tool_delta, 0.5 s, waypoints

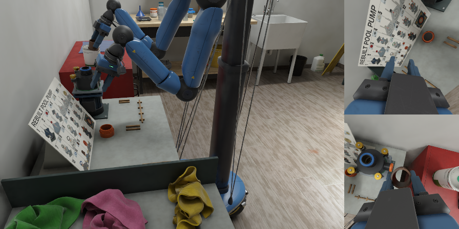R -420 380 1412, -52 83 -18, -52 -15 84, 47. L -285 420 938, -50 87 -3, 79 46 41, 38. Base. Camera 724, 1 50 86, 100 -1 0

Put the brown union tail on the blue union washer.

R545417540500488524492 L500500500500500500500 B500500500
